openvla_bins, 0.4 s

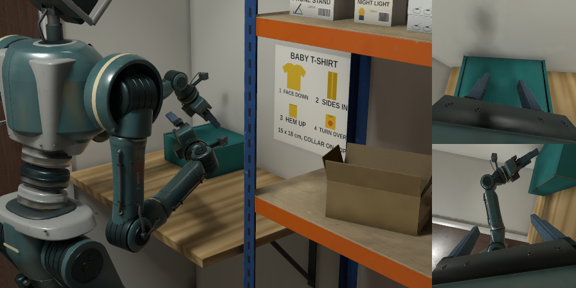R -107 -32 1856, -37 -36 85, 35 79 49, 110. L -16 -78 2173, 53 58 61, 49 37 -79, 59. Base. Camera 754, -1 -95 -31

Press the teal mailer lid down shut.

121 128 121 121 127 143 255 144 137 140 112 109 108 136 128 128 128
